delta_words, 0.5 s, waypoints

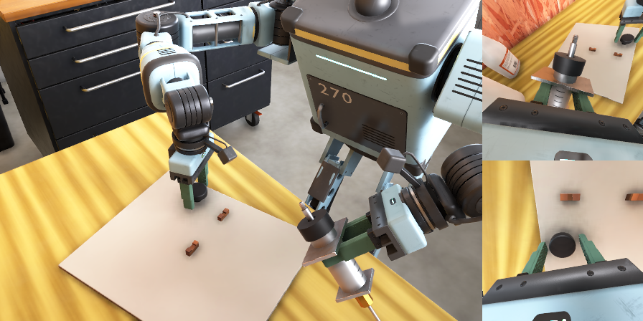R -99 619 650, 0 100 -1, -33 -1 -94, 62. L 123 478 384, -81 58 -3, 22 37 90, 38. Base. Camera 648, 0 63 77, 100 1 0

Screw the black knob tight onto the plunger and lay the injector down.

R close 22 L up 1 tipaway 0 close 9 B500500500
